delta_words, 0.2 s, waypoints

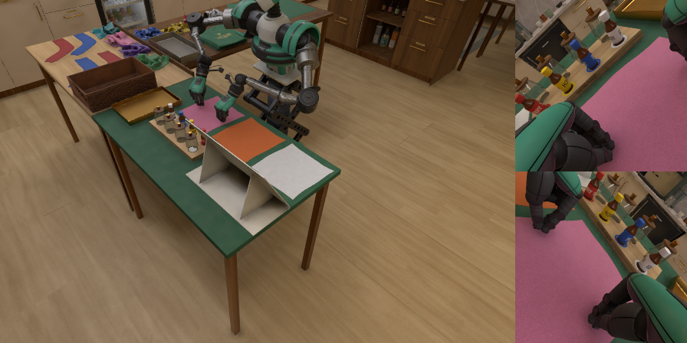R -283 957 1522, -1 100 0, -34 -1 -94, 0, tips 14 45 125, 23 45 124, 6 49 125, -10 42 56, -22 41 51. L -158 956 1382, -1 100 0, 82 0 57, 0, tips 15 -39 126, 25 -48 125, 6 -47 126, -10 -40 66, -21 -39 59. Base. Camera 1792, 1 69 72, 100 -2 0

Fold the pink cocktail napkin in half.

R left 1 down 2 near 1 tipaway 0t504521490i498498498m499495496r500500501l500501499 L down 1 near 1t500502498i500492501m500488500r500500500l501500500 B500500500
